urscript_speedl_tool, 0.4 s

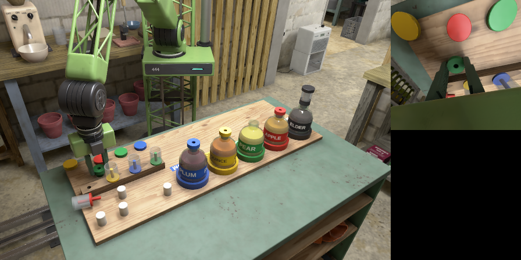R -267 607 648, 0 100 0, 84 0 54, 32. Base. Camera 638, 1 58 82, 100 -2 0

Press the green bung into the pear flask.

speedl(in_tool([-0.002, 0.019, -0.077, 0.00, 0.00, 0.00]), a=5)
rq_move(255)
set_base([0.000, 0.000, 0.000])
